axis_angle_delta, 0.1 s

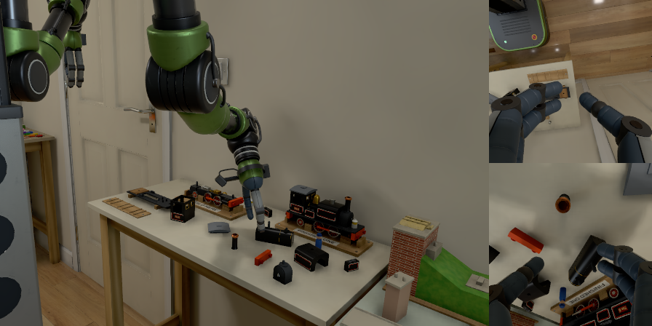R 451 -131 75, 14 -13 -98, 65 76 -1, 63, tips 0 -41 146, 12 39 147, -12 40 147. L 293 440 374, 0 -1 -100, 24 97 -1, 20, tips 0 19 146, 12 -18 147, -12 -18 147. Base. Camera -269 -682 452, 74 62 -25, 65 -76 4

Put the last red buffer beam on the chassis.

right position: -1.7 -2.6 -0.7; rotation: -0.02 -0.16 -0.99 21.0; thumb: 0.0 0.0 0.0; index: 0.0 -0.1 0.0; middle: 0.0 0.0 0.0
left position: 0.0 0.0 0.0; gripper: 2.1; thumb: 0.0 0.0 0.0; index: 0.0 0.0 0.0; middle: 0.0 0.0 0.0
base: 0.0 0.0 0.0
